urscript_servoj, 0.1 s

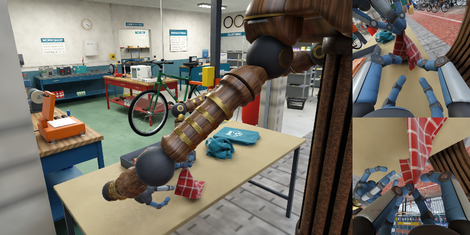R joints 9 69 -102 79 103 -67 -126, 520 189 217, -44 29 -85, -90 -23 38, 0, tips 0 -7 181, 47 0 179, 0 12 181, -47 0 179. L joints 75 55 -116 66 137 -76 -4, 524 302 127, -7 -94 -35, -89 -9 44, 50, tips 0 35 179, 48 0 179, 0 -35 179, -47 0 179. Torso joints 572. Base. Camera -267 910 789, 72 -62 -29, -66 -75 -3
servoj([0.1619, 1.2032, -1.7827, 1.3808, 1.8051, -1.1730, -2.1970]) # right
rq_move(255) # right
set_thumb([0.000, -0.007, 0.181]) # right
set_index([0.047, 0.000, 0.179]) # right
set_middle([0.000, 0.012, 0.181]) # right
set_ring([-0.047, 0.000, 0.179]) # right
servoj([1.3103, 0.9520, -2.0212, 1.1528, 2.3905, -1.3248, -0.0695]) # left
rq_move(189) # left
set_thumb([0.000, 0.035, 0.179]) # left
set_index([0.048, 0.000, 0.179]) # left
set_middle([0.000, -0.035, 0.179]) # left
set_ring([-0.047, 0.000, 0.179]) # left
set_torso([0.572])
set_base([0.000, 0.000, 0.0000])

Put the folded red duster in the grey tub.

servoj([0.1708, 1.2000, -1.7832, 1.3956, 1.7992, -1.1683, -2.2027]) # right
set_thumb([0.000, 0.028, 0.156]) # right
set_index([0.047, 0.000, 0.178]) # right
set_middle([0.000, -0.034, 0.143]) # right
servoj([1.3247, 0.9201, -2.0171, 1.1422, 2.4089, -1.3147, -0.0414]) # left
rq_move(190) # left
set_thumb([0.000, 0.034, 0.179]) # left
set_index([0.047, 0.000, 0.179]) # left
set_base([0.000, 0.000, -0.0002])
